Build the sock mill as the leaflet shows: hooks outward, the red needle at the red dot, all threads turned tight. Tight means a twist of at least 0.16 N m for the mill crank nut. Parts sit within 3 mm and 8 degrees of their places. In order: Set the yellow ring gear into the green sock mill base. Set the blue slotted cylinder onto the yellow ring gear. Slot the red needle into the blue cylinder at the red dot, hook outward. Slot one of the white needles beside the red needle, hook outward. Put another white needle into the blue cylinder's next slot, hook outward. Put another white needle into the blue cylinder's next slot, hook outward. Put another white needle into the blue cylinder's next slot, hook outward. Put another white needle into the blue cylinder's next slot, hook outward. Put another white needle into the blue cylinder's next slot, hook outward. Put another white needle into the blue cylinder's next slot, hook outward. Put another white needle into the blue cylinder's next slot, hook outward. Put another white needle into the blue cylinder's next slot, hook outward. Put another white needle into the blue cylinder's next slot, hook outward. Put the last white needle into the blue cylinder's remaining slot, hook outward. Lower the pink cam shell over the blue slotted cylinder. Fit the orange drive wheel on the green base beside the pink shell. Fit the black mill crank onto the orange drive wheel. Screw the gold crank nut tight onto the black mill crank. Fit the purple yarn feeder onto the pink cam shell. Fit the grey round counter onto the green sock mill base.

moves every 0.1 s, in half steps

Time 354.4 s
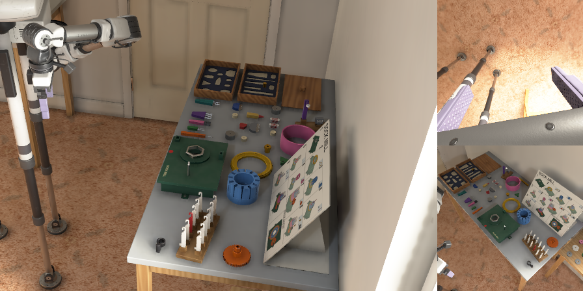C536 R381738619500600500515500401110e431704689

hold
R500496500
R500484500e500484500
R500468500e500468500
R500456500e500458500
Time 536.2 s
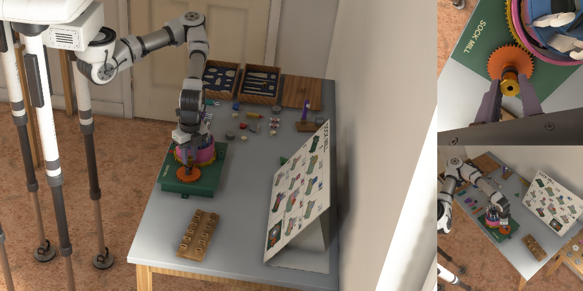C536 R489787623500600500582500557024e486708710

R499500502500610500500
R500500500500610500500
R498500499500610500500
R500500500501610498500
R500500500500610500500
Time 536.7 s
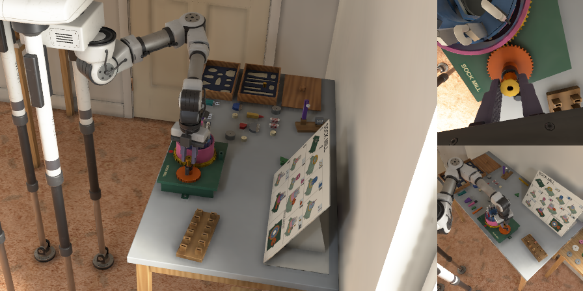C536 R489787623500600500595500469024e486709710

R500500500500610500500
R500500500500610500500
R500500500500610500500
R500500500498610499500
R500500500498610499500
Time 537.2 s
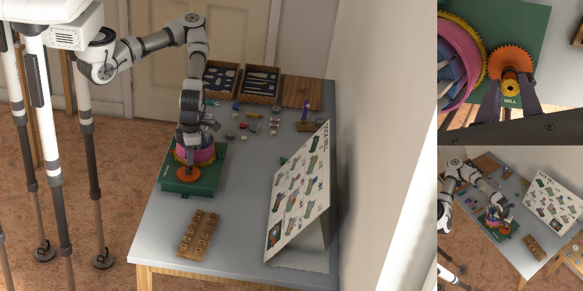C536 R489787623500600500513500401024e486710711

R500500500500610500500
R500500500500610500500
R500500500498610499500
R500500500498610499500e499506502
R500500500500610500500
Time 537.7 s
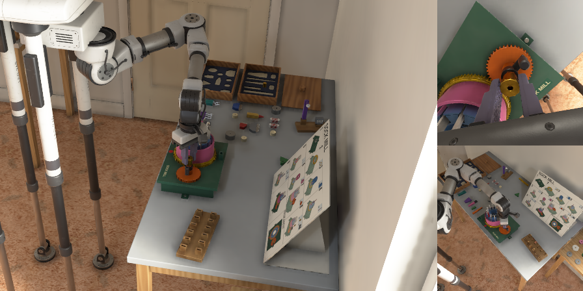C536 R489787623500600500429500430024e486710711

R500500500501604498500
R500500500498566499500
R500500500500524500500
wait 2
R500500500500500500510
R500500500500500500509
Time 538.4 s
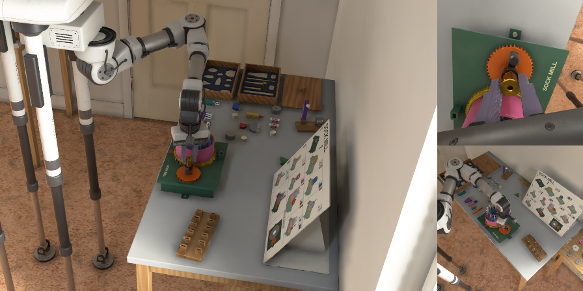C536 R489787623500600500404500473024e486710711

hold
hold
hold
hold
R500498500500492500500
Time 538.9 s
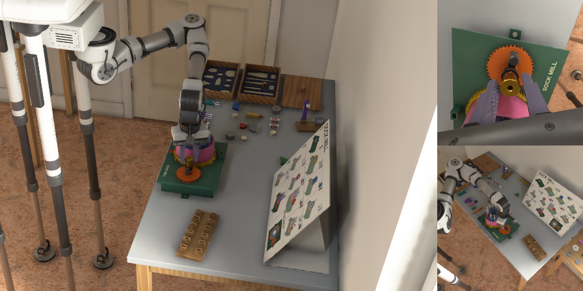C536 R489787623500600500404500473033e486710711

R500496500500476500500
R500496500500450500500
R500498500500422500500e500502500
R500498500500402500500
R500500500500396500500
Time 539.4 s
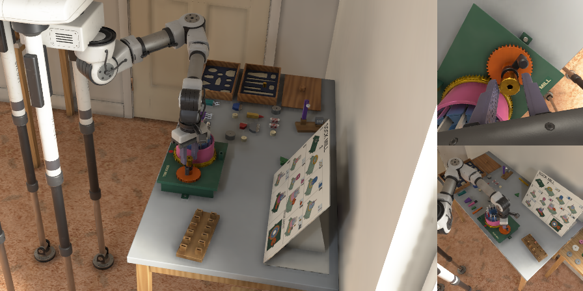C536 R489786623500600500433500426033e486710711

R500500500500396500500
R498500499500396500500
R500500500499394502500
R500500500499394502500
R500500500500394500500e500502503
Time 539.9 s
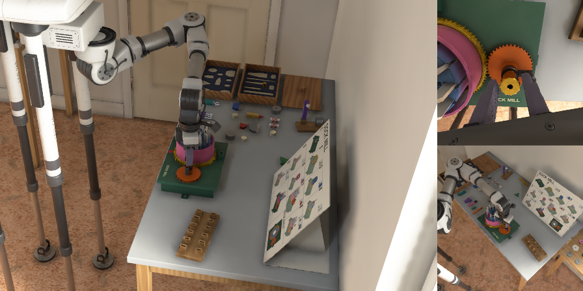C536 R489786623500600500514500401033e486709711

R500500500500396500500
R500500500500396500500
R500500500500396500500
R500500500500396500500
R500500500500394500500
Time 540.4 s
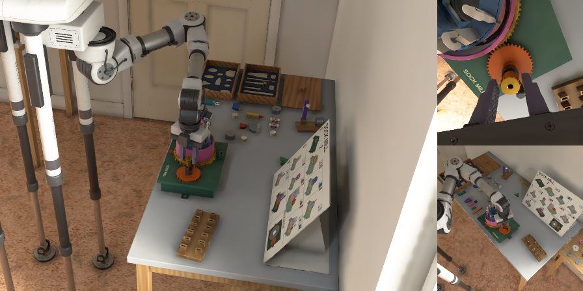C536 R489786622500600500590500456033e486708710

R500500500500394500500
R500500500499396502500
R500500500499396502500
R500500500500394500500e500500500
R500500500500394500500
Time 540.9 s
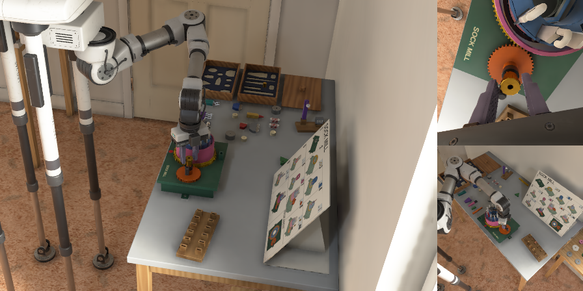C536 R489786623500600500581500559033e486707710

R500500500500396500500
R500500500500396500500
R500500500500396500500
R500500500500394500500
R500500500500394500500
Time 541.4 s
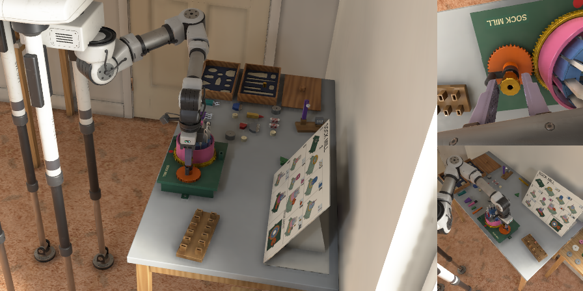C536 R489786623500600500496500600033e486705710

R500500500500396500500
R500500500500396500500e500500500
R500500500500418500500
R500500500500460500500
hold
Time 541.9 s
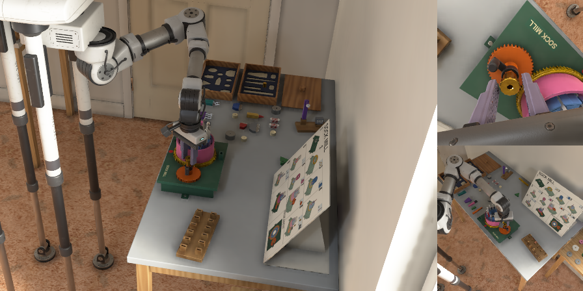C536 R489786623500600500428500570033e485704709

hold
R500500500500500500467
hold
hold
hold
hold
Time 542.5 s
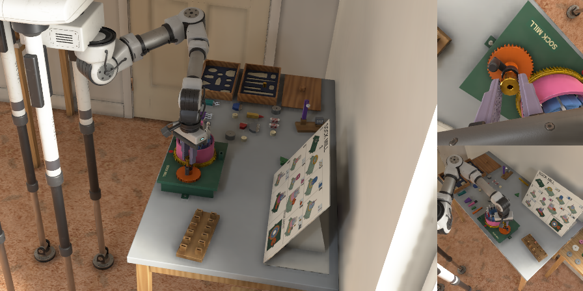C536 R489786623500600500428500569024e486704709

hold
R500500500500524500500
R500500500500568500500
R500500500500598500500
R500500500500606500500
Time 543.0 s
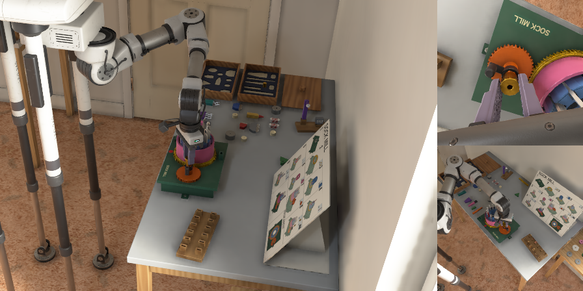C536 R489786623500600500463500593024e486705710

R500500500500606500500
R500500500500608500500
R500500500500608500500
R500500500500608500500
R500500500500608500500
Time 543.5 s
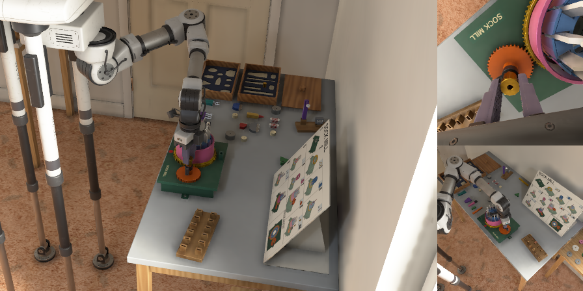C536 R489786623500600500558500581024e486706710

R500500500500608500500
R500500500500608500500
R498500499500608500500e502510501
R498500499500608500500
R498500499500608500500
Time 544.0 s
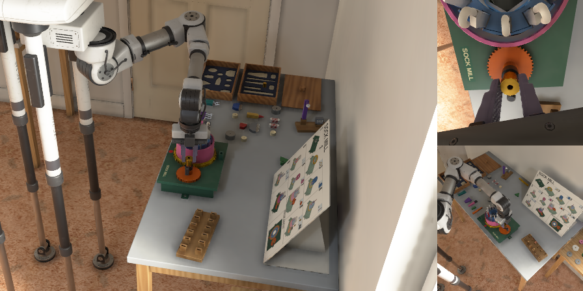C536 R489786623500600500600500494024e486708710

R498500499498608499500
R498500499498608499500
R498500499500608500500
R498500499500608500500
R498500499500608500500
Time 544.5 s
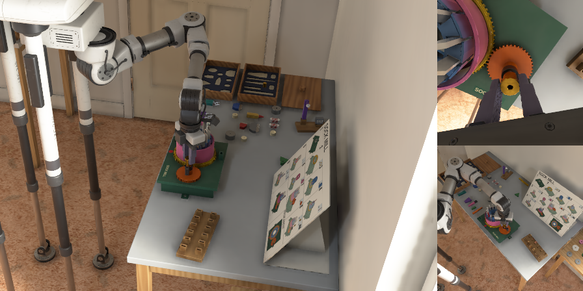C536 R489786623500600500548500413024e486709710

R498498499500608500500
R498498499498608499500
R497498500498608499500
R497498500500608500500
R497498500500608500500
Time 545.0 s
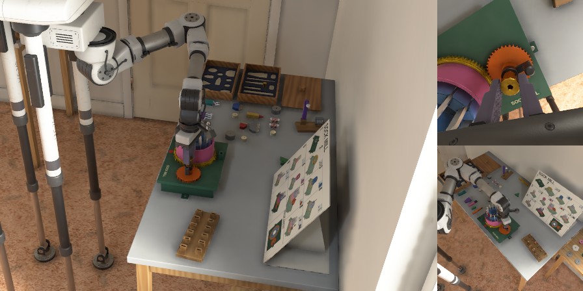C536 R489786623500600500452500412024e486709711

R497498500500608500500
R497498500500608500500
R499498502500584500500
R499498502500542500500
hold
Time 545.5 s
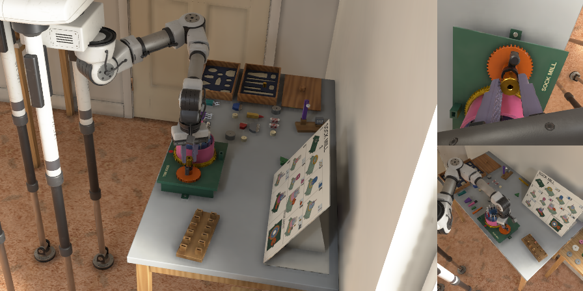C536 R489786622500600500404500471024e486710711

hold
R499498502500498500510
R499498502500498500509
hold
hold
hold
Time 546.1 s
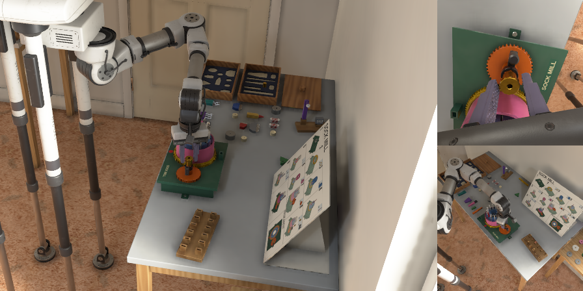C536 R489786623500600500404500472033e486710711

hold
R501500498500492500500
R501500498500456500500e501504498
R500500500500416500500
R500500500500396500500
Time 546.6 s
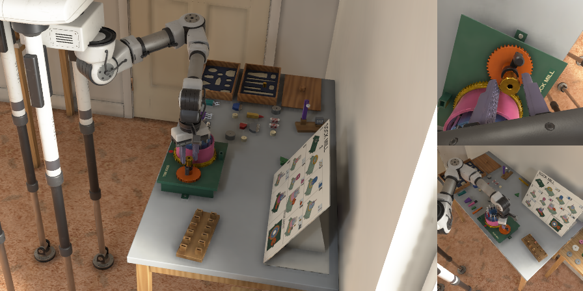C536 R489786622500600500413500451033e486710711

R500500500500392500500
R498500499500392500500
R500500500500392500500e501504498
R500500500500392500500
R500500500499392502500
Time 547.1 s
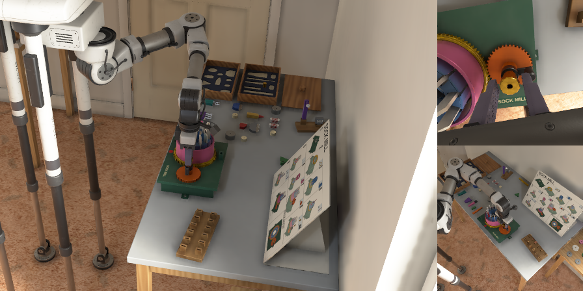C536 R489786622500600500494500400033e486710710

R500500500499392502500
R500500500500392500500
R500500500500392500500
R500500500500392500500
R500500500500392500500
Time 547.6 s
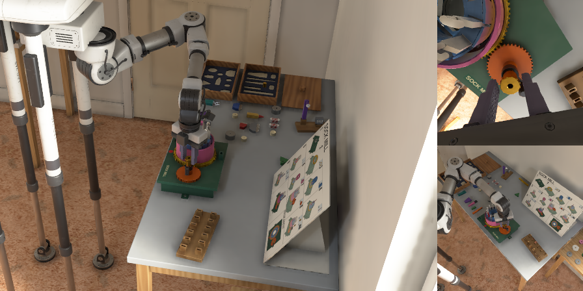C536 R489786622500600500581500442033e486708710

R500500500500394500500
R500500500499394502500
R500500500499392502500e499502502
R499500502500392500500
R500500500500392500500
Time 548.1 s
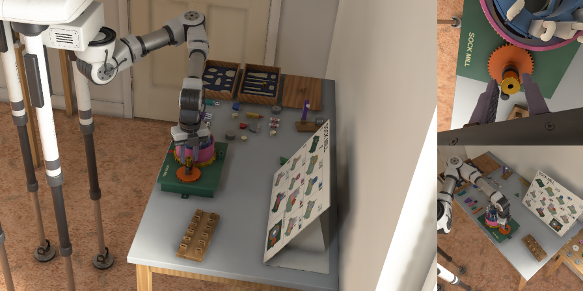C536 R489786622500600500593500537033e486707710

R500500500500392500500
R500500500500392500500
R500500500500392500500
R500500500500392500500e500500500
R500500500500392500500
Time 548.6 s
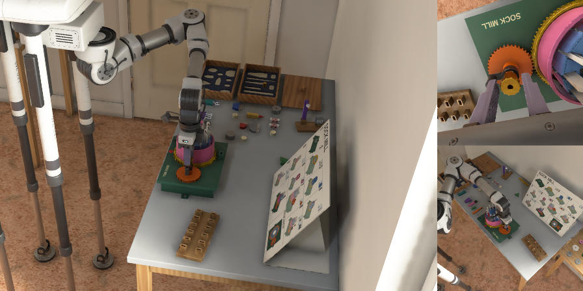C536 R489786623500600500508500600033e486706710

R500500500500392500500
R500500500500392500500
R500500500500400500500
R500500500500438500500
R500500500500476500500
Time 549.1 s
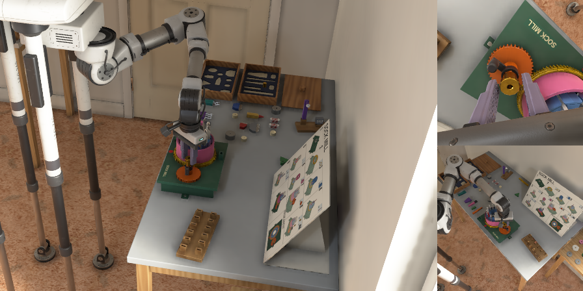C536 R489786623500600500431500572033e485704709

hold
R500500500500500500467
hold
hold
hold
